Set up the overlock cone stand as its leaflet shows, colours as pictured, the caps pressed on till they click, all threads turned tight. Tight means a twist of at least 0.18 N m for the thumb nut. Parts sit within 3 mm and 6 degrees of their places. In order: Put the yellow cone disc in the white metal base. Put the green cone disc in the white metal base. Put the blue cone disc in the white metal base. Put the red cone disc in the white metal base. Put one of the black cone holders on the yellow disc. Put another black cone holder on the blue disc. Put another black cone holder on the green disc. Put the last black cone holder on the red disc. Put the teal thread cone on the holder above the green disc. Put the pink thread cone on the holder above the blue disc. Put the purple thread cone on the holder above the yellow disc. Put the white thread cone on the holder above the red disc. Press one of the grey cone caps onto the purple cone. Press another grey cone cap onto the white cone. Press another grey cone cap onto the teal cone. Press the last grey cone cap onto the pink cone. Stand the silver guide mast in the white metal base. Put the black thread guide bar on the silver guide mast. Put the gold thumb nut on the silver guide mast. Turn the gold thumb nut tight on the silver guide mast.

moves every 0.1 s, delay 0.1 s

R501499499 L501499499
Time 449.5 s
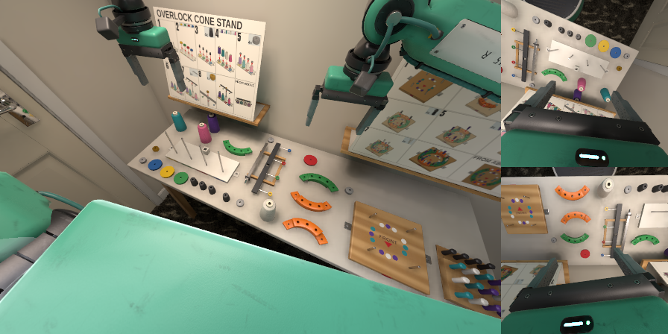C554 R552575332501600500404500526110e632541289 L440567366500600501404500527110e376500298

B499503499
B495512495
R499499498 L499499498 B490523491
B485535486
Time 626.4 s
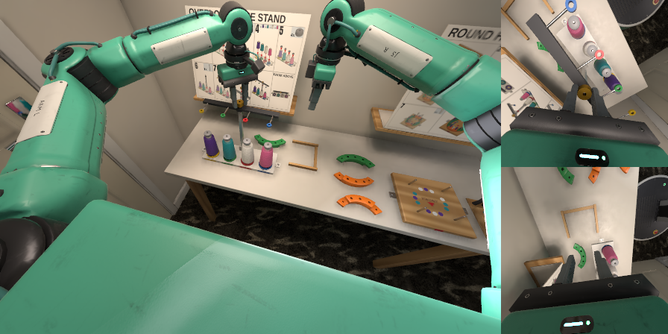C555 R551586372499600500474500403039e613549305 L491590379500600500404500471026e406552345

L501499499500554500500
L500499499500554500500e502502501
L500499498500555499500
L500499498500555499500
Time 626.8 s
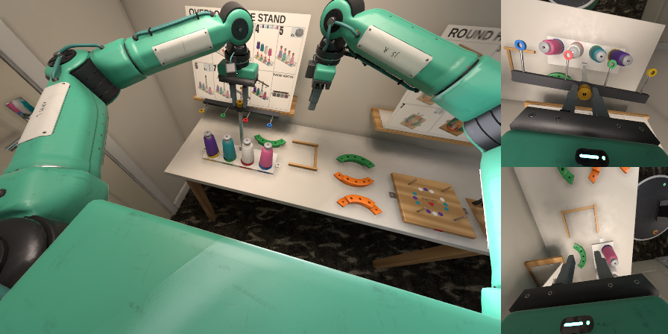C555 R551586372499600500474500403039e613549305 L491591379500600500412500547026e406553345

L501499499500554500500e503501501
L501499499500554500500
L501499499499554500500
L500499499499554499500
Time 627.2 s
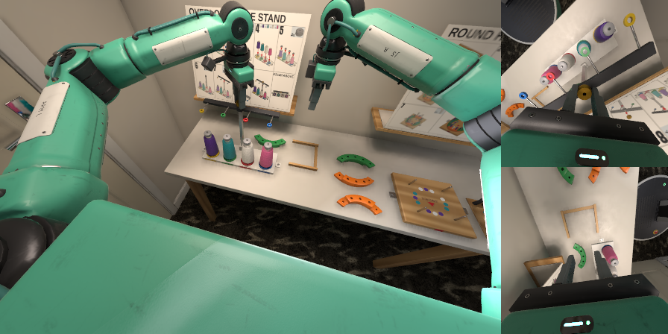C555 R551586372499600500474500403039e613549305 L491590379500600500471500596026e406553346

L500499498500554499500e502502501
L500499498500554499500
L500499498500554500500
L501499499500555500500e502503501
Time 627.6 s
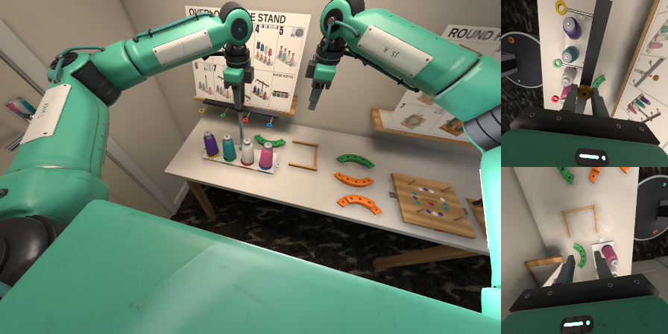C554 R551586372499600500474500403039e613549305 L491591379500600500547500588026e406555346

L501499499500554500500
L500499499499554500500
L500499498500555500500e503500501
L500499498500554500500
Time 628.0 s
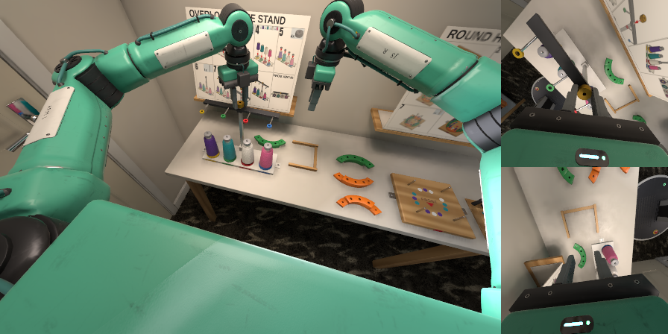C554 R551587372499600500474500403039e613550305 L491591379500600500596500529026e407556346

L500499499500554499500
L500499499499554499500
L500499499500554500500e503500501
L501499499500551500510
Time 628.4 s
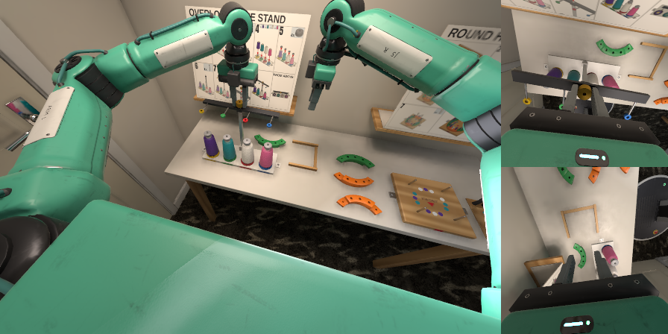C555 R551586372499600500474500403039e613550305 L491591379500600499588500453026e407556346

L501499499500533499509
hold
L500499498500502500500
L500499498500496500500
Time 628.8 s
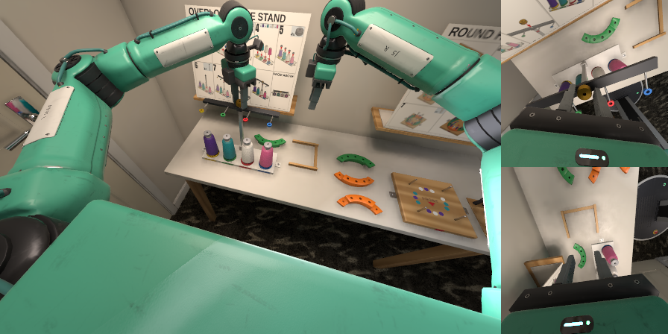C555 R551585372499600500474500403039e613549305 L491590379500600500564500423035e407556346

L500499499500478500500
L500499499500458501500
L500499499500448501500e503497501
L501499499501446501500
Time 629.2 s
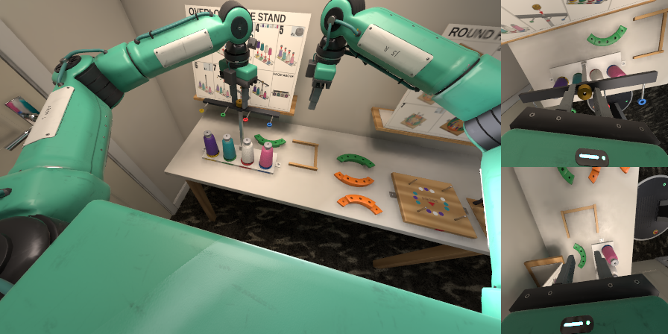C555 R551585372499600500474500403039e613549305 L491590379500600499589500454035e407555346

L500499499501446500500
L500499498500446500500
L500499498500446500500e500498500
L501499499500446501500
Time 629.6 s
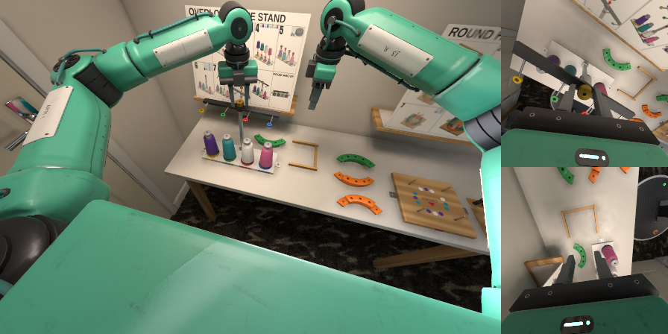C554 R551586372499600500474500403039e613549305 L491590379500600500595500530035e406555346

L500499499500446501500
L500500498500446501500
L500499499500446501500e501496500
L500499499500446500500
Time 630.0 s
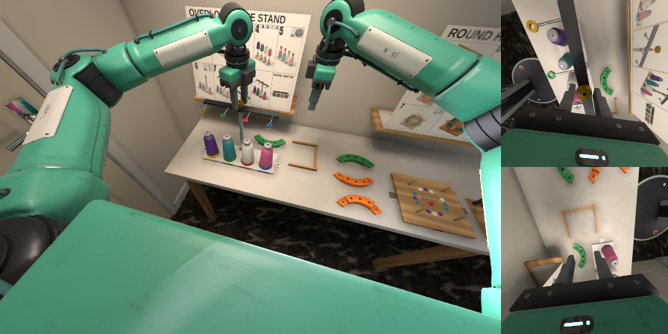C554 R551586372499600500474500403039e613550305 L491591379500600500547500588035e406555346

L500498499501445500500
L500499498500446501500
L501499498500446501500
L501499499500446500500e503496501
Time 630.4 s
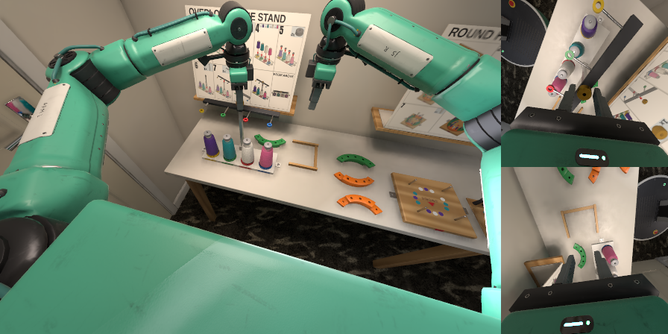C554 R551586372499600500474500403039e613549305 L491590379500600500470500595035e406554346

L501499499500446500500
L500499499500446500500
L500499499500446501500
L500499499500445501500e501496500
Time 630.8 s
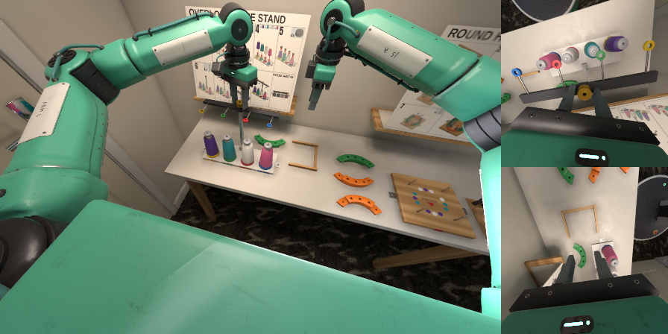C554 R551586373499600500474500403039e613549305 L491591379500600500412500547035e406553345

L500499499501445501500
L500498498501446500500
L500499498500446500500
L500499499500446500500
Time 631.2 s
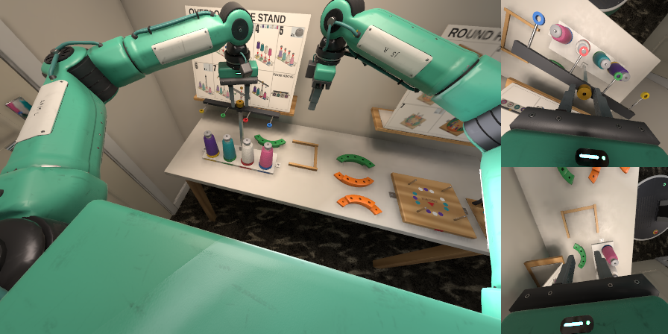C554 R551586372499600500474500403039e613549305 L491591379500600500405500470035e406552345

L501499499500446501500e503498501
L501499499500446501500
L500499498500446500500
L500499498501449500500e501496500
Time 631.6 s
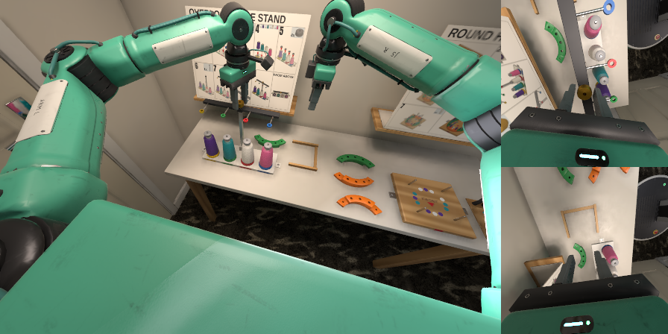C554 R551586373499600500474500403039e613549305 L491591379499600500454499411035e406551345

L500499499501467500500
hold
hold
L500499499500500500465
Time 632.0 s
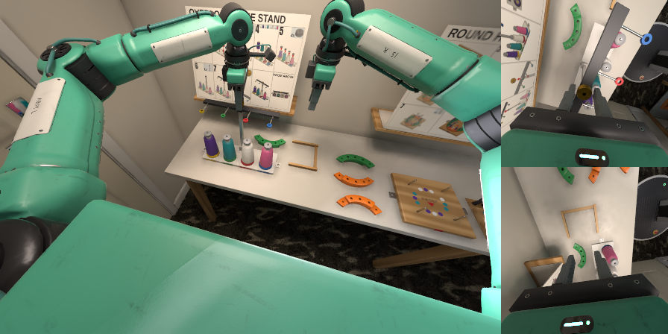C554 R551586373499600500474500403039e613549305 L491591379500600500491500400035e406550345

hold
hold
hold
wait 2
L501499499500522500500
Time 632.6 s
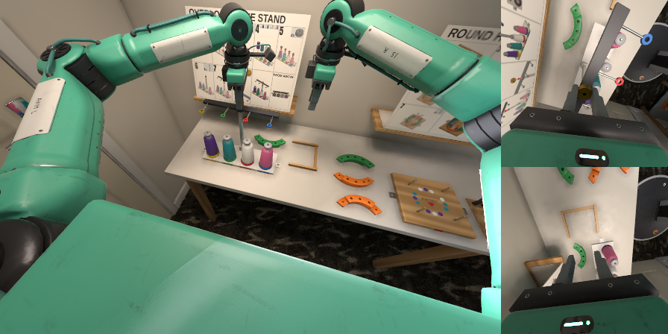C554 R551586372499600500474500403039e613549305 L491591379500600500491500400025e406550345

L501499499500544500500
L501499498500554500500
L500499498500554499500e502502501
L500499498500554499500
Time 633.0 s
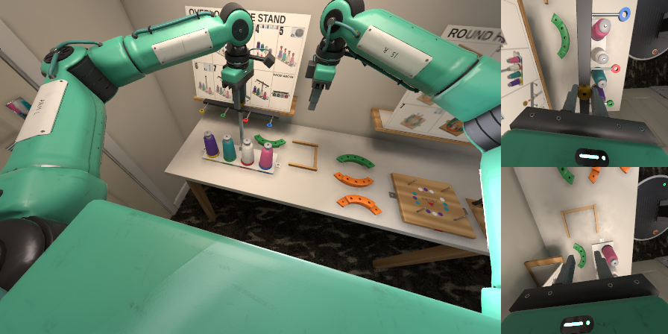C555 R551586372499600500474500403039e613549305 L491591379500600500437500423025e406552345

L500499499499554499500
L501499499499555500500
L501499499500554500500e503500501
L501499498500554499500
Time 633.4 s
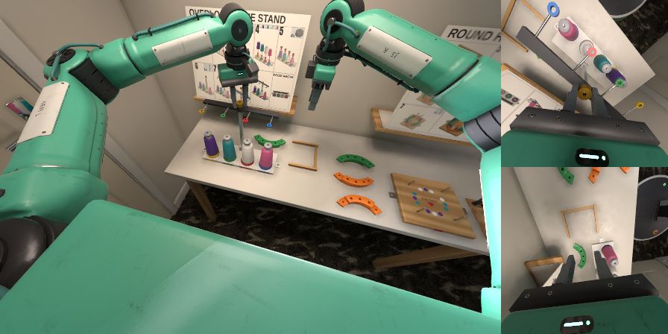C555 R551586372499600500474500403039e613550305 L491591379500600500400500490025e406552345

L500499498499554499500
L500499498499554499500
L500499499500554499500e502502501
L501499498500555499500
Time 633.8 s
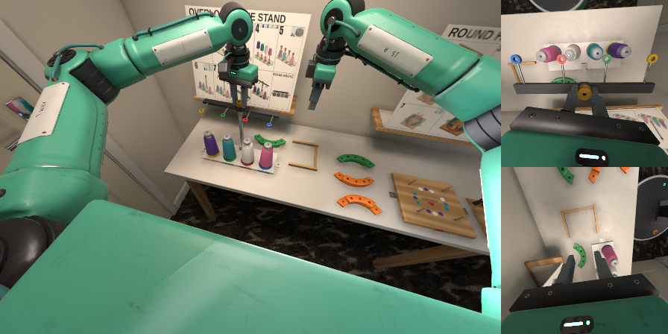C555 R551586372499600500474500403039e613549305 L491591379500600500422500563025e406553345

L501499498500555500500
L501499498499554500500
L500499499499554500500e503500501
L500499499499554499500
